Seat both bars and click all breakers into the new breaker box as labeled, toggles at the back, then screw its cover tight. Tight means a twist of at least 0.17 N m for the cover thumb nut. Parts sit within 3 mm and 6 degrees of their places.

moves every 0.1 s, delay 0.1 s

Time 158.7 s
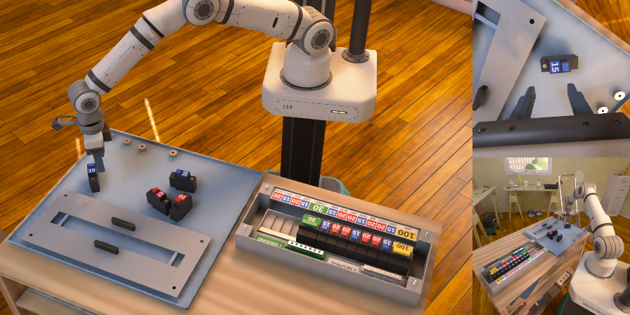C544 R400779542501600500479500598052e473678579

R489509504
hold
R499502500
hold
hold
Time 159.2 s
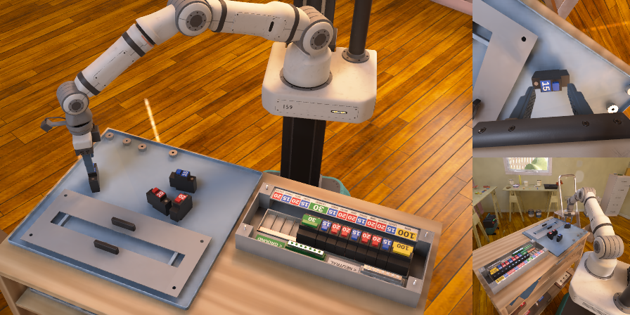C544 R393782544501600500479500598052e469685580

R500506500
R500513500
R500517500
R500515500
R501511500
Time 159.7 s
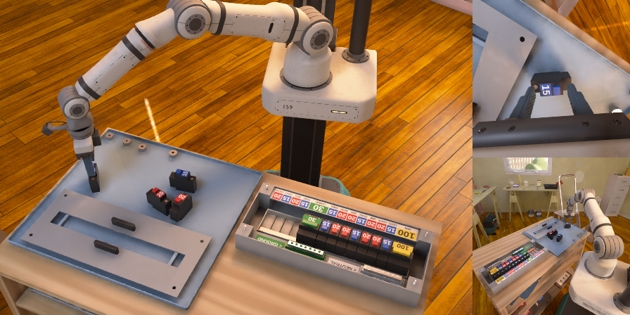C544 R393786544501600500479500598052e468687580

R500507500500500500460
R500503500500500500460
R500501500500500500460
R500500500500500500460
R500500500500500500490
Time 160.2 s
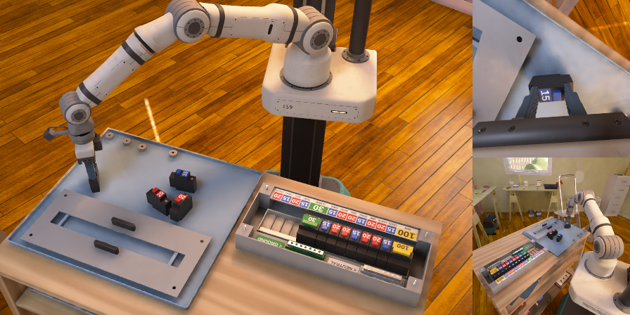C544 R393790544501600500479500598040e467689579

R500500500500500500490
R500498500500500500490
R501492500
R504482499500499501500
R512469496500497501500
R522460492500494500500
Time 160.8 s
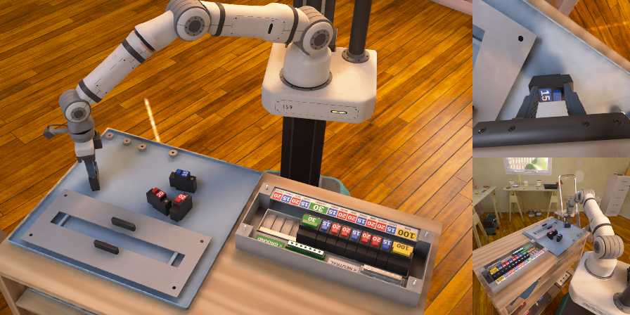C544 R394787544500600500478500598039e468687579

R536461486500487499500
R547469482500479499500
R554478480500472500500
R557485480500468500500
R558491479500466499500
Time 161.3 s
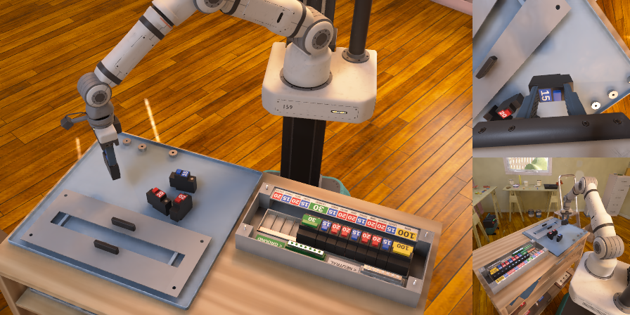C544 R413770537500600500451500587039e482666578

R558495479500465499500
R558498478500465500500
R559500479500466500500
R559501479500466499500
R558502479500466499500
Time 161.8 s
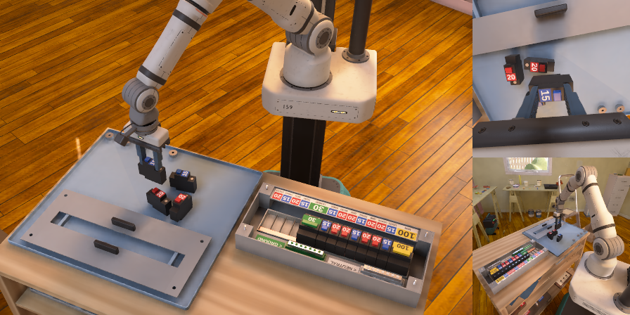C544 R444768526500600500410500543039e499652573

R558501478500466500500
R559501479500466500500
R559502479500465499500
R558502479500465499500
R558502479500466499500
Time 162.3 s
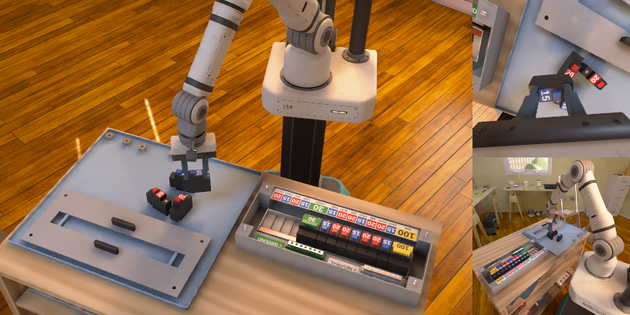C544 R474769515500600500402500482039e514646568

R558502479500466500500
R558502478500466500500
R558502478500466499500
R558502479500469499500
R558502479499473499500
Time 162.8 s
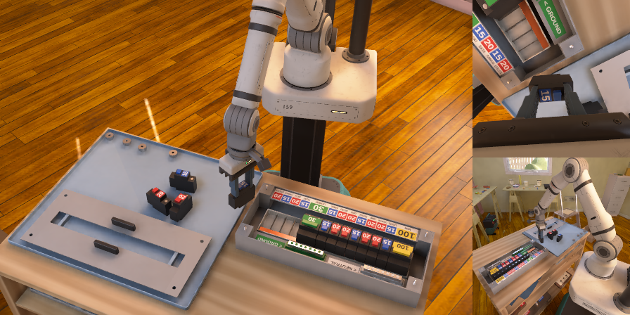C544 R504771504500600501431500428039e529645562

R557505480499479500500
R553510481500484500500
R542516485500491500500
R529520489
R515518494500500499500
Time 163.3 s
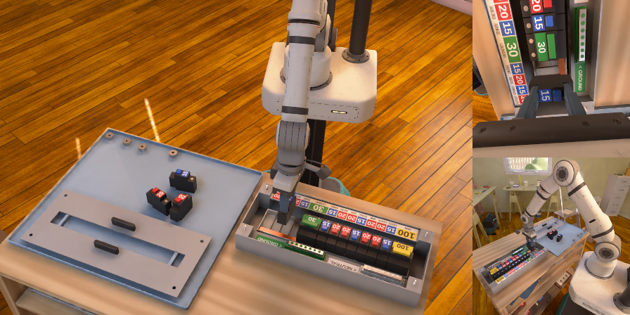C544 R532775495499600500460500408039e542647555

R506514498
R501507500
hold
hold
hold
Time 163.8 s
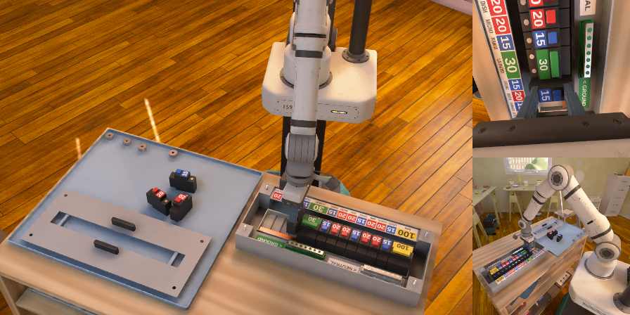C544 R536781493500600500460500408039e544651550

hold
R501502500
R502504499
R501507499
R500508500
R500509501
R500509501
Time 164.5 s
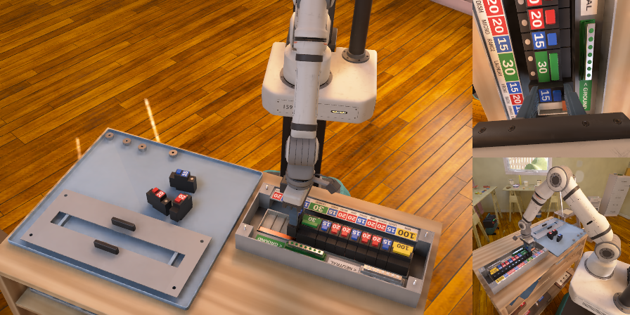C544 R536784493500600500460500408039e544653549

R500510500499500500500
R500510500
R500510500
R500512500
R500516500
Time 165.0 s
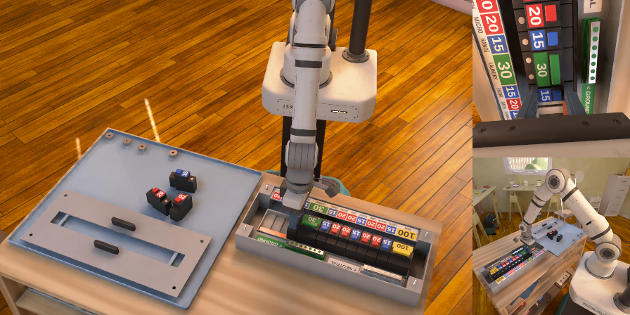C544 R536788493500600499460499408039e543655547

R500520500
R500520500
hold
hold
R500510500
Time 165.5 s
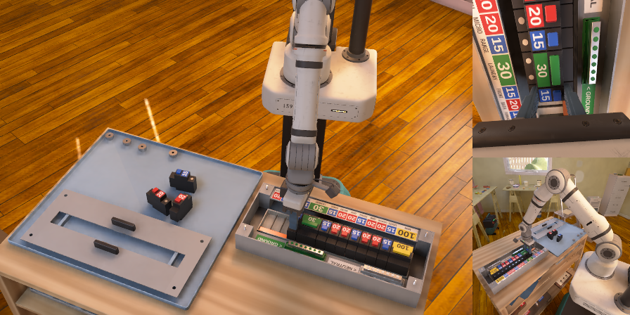C544 R536788493500600500460500408039e544655546

R499502500500500499513
R499500500
hold
hold
hold
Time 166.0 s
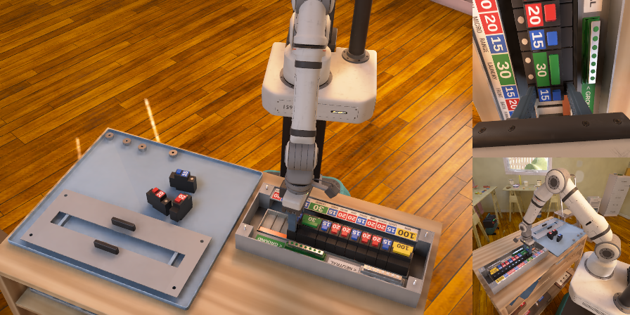C544 R536788493500600500460500408052e543655547

hold
R500498501
R499492501
R495484502500501500500
R482476505500507500500
R468473509500514500500
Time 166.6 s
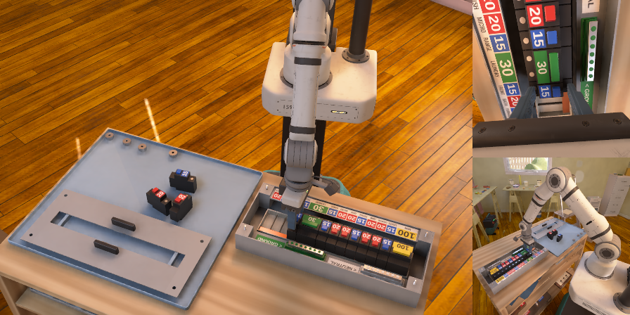C544 R536785493501600500459500409052e543653549

R454478513500525500500
R444486516501534500500
R439495518501539500500
R438500518500540501500
R439502518500540501500
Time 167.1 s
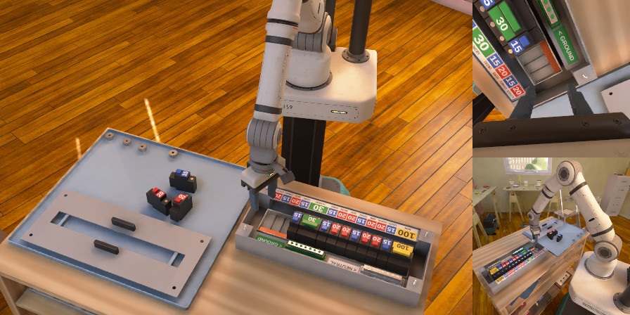C544 R512776500501600500422501437052e531648557

R440503517500540500500
R439504518501541500500
R439503518501541501500
R439503518500540501500
R440503518500539500500
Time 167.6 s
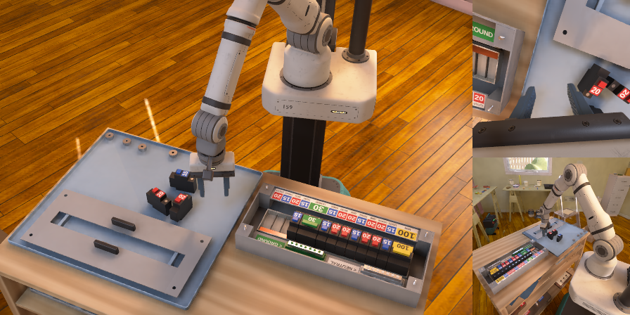C544 R480777509501600500400501505052e514651561

R440503517500536500500
R443503516500531501500
R451504514500521501500
R461506512500511501500
R476508507500504500500
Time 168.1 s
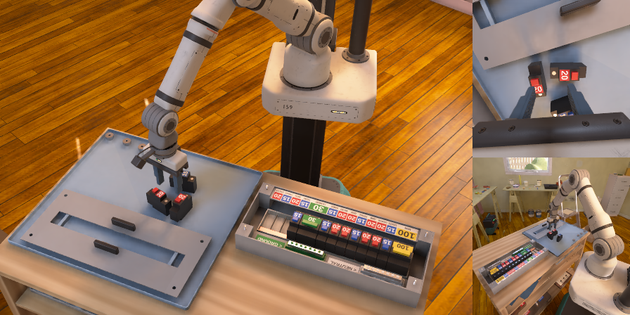C544 R448779517501600499421501561052e496660566

R488509503
R496506501
hold
hold
hold
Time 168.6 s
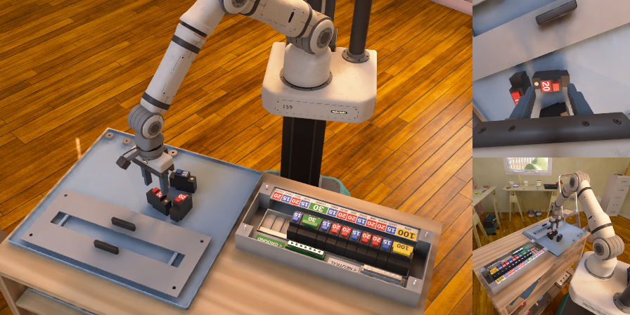C544 R443782519501600499422501562052e494662566

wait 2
R500506500
R500513500
R500517500
R500515500
R501511500
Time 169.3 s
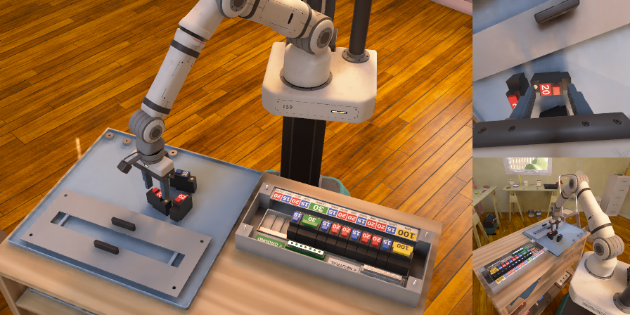C544 R443787519501600500422501562052e492665564

R501507500500500500460
R500503500500500500460
R500501500500500500460
R500500500500500500460
R500500500500500500460
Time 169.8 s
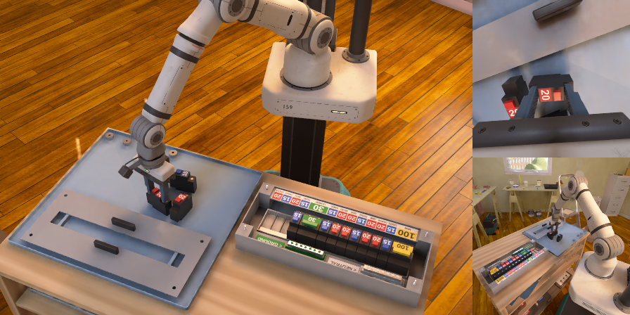C544 R443790519501600499422501562040e492667564

hold
R500498500
R500492500
R500482500
R500467500
R500456500
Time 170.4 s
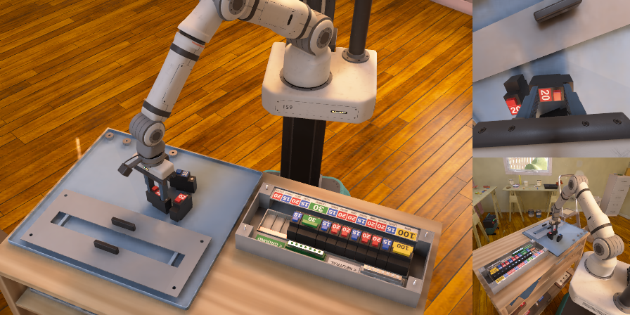C544 R443787519501600500422501562039e493665564

R503454499
R508461498500497500500
R522473494501490500500
R536482490501482500500
R548492487500471500500
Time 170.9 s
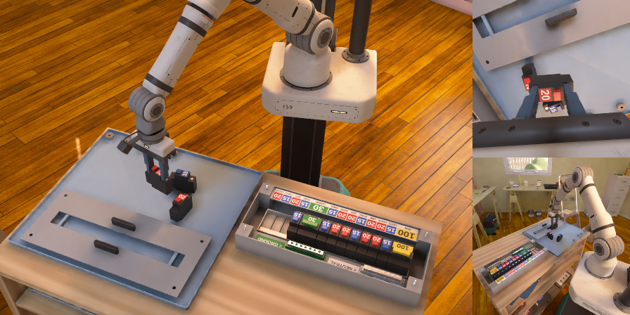C544 R448767518501600500418501557039e501654569

R554500485500464500500
R556506485500460500500
R557507484500460500500
R557507484500460499500
R557507484500460499500
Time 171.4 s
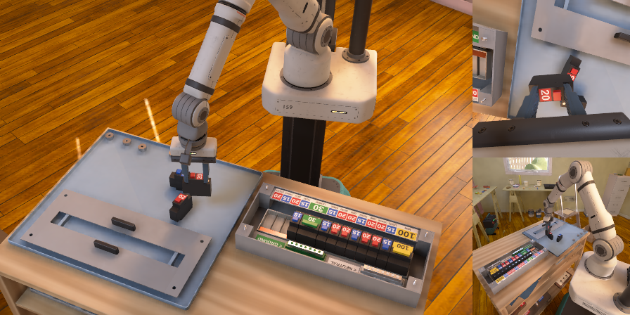C544 R475768510500600500400500499039e515647566

R556508485500459499500
R557508485500459500500
R557507485500460500500
R557507484499461499500
R555508485500466499500
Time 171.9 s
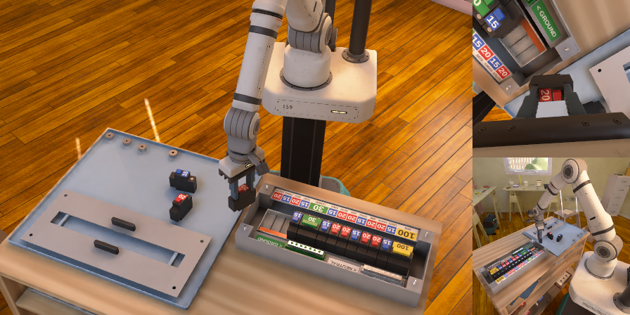C544 R504772502499600500426500432039e529646561

R551509486500473500500
R542513489500483500500
R531517492500492499500
R517516495
R507512498
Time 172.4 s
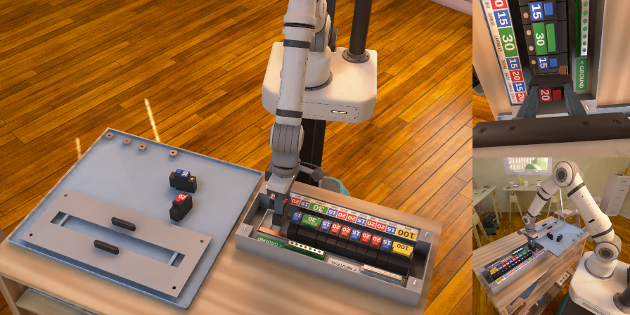C544 R528778496500600500460500408039e540649554

hold
R500501500
hold
hold
R500502500
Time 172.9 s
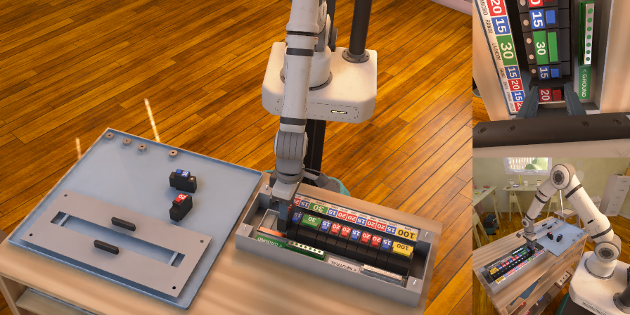C544 R530782495500600500460501408039e540650552

R501504500
R501506500
R501507500
R500509500
R500510500
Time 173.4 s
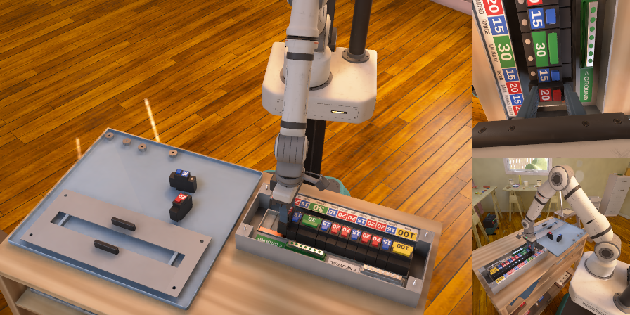C544 R530785495500600500460501408039e540653549

R500510500
R500509501
R500508500499500500500
R500512500
R500516500
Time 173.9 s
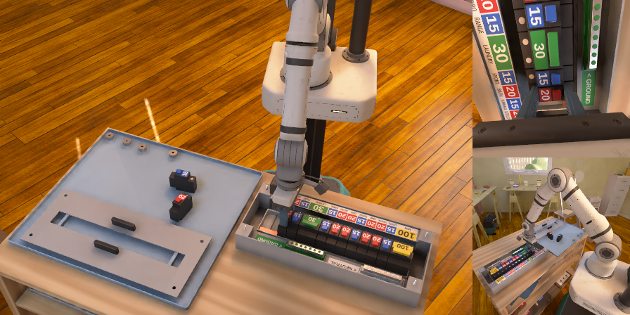C544 R530788495500600500460500408039e540654548

R500520500
hold
hold
R500510500
R500502500500500500513
